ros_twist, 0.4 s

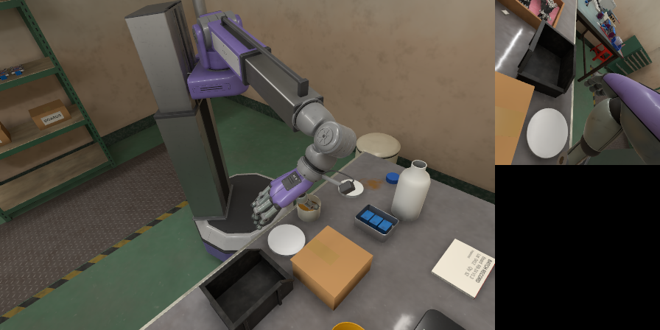R 282 -684 111, -7 10 -99, -92 -39 3, 93, tips 15 -32 111, 21 121 108, 4 123 111, -12 123 108, -29 117 86. Camera 304 -1141 650, -16 77 -62, 99 9 -14

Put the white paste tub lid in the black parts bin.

twist: {linear: {x: -0.019, y: 0.028, z: -0.176}, angular: {x: 0.22, y: -0.03, z: -0.68}}
gripper: {position: 0.093}
thumb: {thumb_x: 0.000, thumb_y: 0.006, thumb_z: 0.001}
index: {index_x: 0.000, index_y: -0.005, index_z: 0.003}
middle: {middle_x: 0.000, middle_y: -0.007, middle_z: 0.005}
ring: {ring_x: 0.000, ring_y: -0.007, ring_z: 0.004}
little: {little_x: 0.000, little_y: -0.004, little_z: 0.005}
